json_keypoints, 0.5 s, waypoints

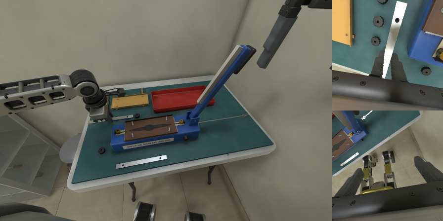R 358 -184 397, 0 0 -100, 0 -100 0, 110. L 418 304 83, 18 6 -98, -92 -33 -19, 16. Base. Head 9 47. Camera 118 13 496, 68 11 -73, 16 -99 0
{"right": {"points": [358.1, -183.8, 517.1, 358.1, -118.8, 397.1, 358.2, -248.8, 397.2]}, "left": {"points": [395.9, 297.1, 200.2, 401.5, 298.4, 79.0, 434.7, 310.2, 86.0]}, "base": [0.0, 0.0, 0.000], "head": [0.160, 0.818]}

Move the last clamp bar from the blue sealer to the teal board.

{"right": {"points": [358.4, -184.0, 516.9, 358.4, -119.1, 396.9, 358.5, -249.1, 397.0]}, "left": {"points": [393.7, 305.8, 147.2, 399.4, 307.3, 26.1, 430.7, 318.7, 32.5]}, "head": [0.157, 0.816]}
